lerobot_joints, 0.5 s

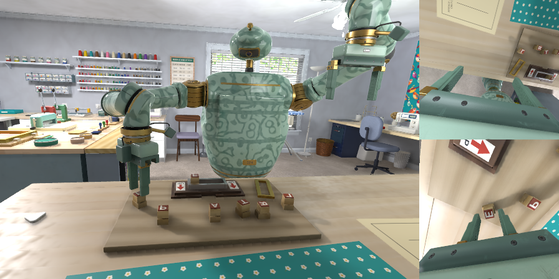R joints 80 62 -72 93 -136 116 39, 483 -388 62, 0 0 -100, 75 66 0, 40. L joints 131 30 -101 86 164 -124 99, 464 158 302, -1 0 -100, 0 -100 0, 110. Torso joints 388. Base. Camera 994 -276 301, -97 12 -22, 11 99 3
{"right_j1.pos": 79.5, "right_j2.pos": 61.9, "right_j3.pos": -72.2, "right_j4.pos": 92.9, "right_j5.pos": -135.6, "right_j6.pos": 115.9, "right_j7.pos": 39.2, "right_grip.pos": 36, "left_j1.pos": 130.6, "left_j2.pos": 30.4, "left_j3.pos": -101.2, "left_j4.pos": 86.3, "left_j5.pos": 163.5, "left_j6.pos": -124.1, "left_j7.pos": 98.8, "left_grip.pos": 100, "t1.pos": 387.6, "forward.pos": 0.0, "left.pos": 0.0, "turn_left.pos": 0.0}

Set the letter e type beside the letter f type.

{"right_j1.pos": 76.8, "right_j2.pos": 61.7, "right_j3.pos": -71.8, "right_j4.pos": 92.6, "right_j5.pos": -135.5, "right_j6.pos": 113.0, "right_j7.pos": 41.1, "right_grip.pos": 36, "left_j1.pos": 130.6, "left_j2.pos": 30.4, "left_j3.pos": -101.2, "left_j4.pos": 86.3, "left_j5.pos": 163.5, "left_j6.pos": -124.1, "left_j7.pos": 98.8, "left_grip.pos": 100, "t1.pos": 387.6, "forward.pos": -0.1, "left.pos": 0.0, "turn_left.pos": 0.0}
